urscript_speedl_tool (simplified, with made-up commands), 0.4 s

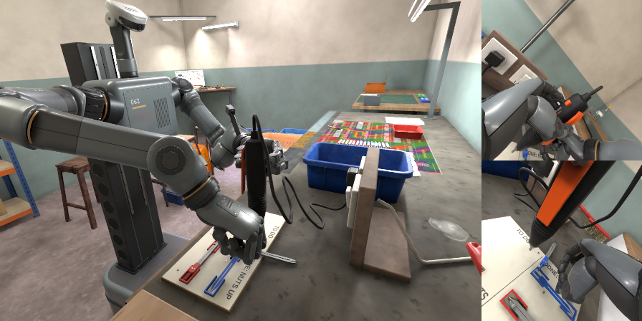R -13 333 357, -2 100 0, 97 2 -26, 0, tips 17 38 108, 24 49 108, 6 44 69, -13 42 61. L 20 182 441, -30 4 -95, -95 1 30, 40, tips 16 -18 124, 26 -75 124, 6 -75 125, -13 -39 59. Base. Camera 370, -2 37 93, 100 5 0

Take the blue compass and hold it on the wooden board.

right: speedl(in_tool([0.000, 0.000, 0.000, 0.00, 0.00, 0.00]), a=5)
right: rq_move(254)
right: set_thumb([0.000, 0.000, 0.000])
right: set_index([0.000, 0.003, -0.001])
right: set_middle([0.000, 0.000, 0.000])
right: set_ring([0.000, 0.000, 0.000])
left: speedl(in_tool([0.026, 0.005, -0.016, 0.00, 0.00, 0.00]), a=5)
left: rq_move(188)
left: set_thumb([0.000, 0.000, 0.000])
left: set_index([0.000, 0.000, 0.000])
left: set_middle([0.000, 0.000, 0.000])
left: set_ring([0.000, 0.000, 0.000])
set_base([0.000, 0.000, 0.000])
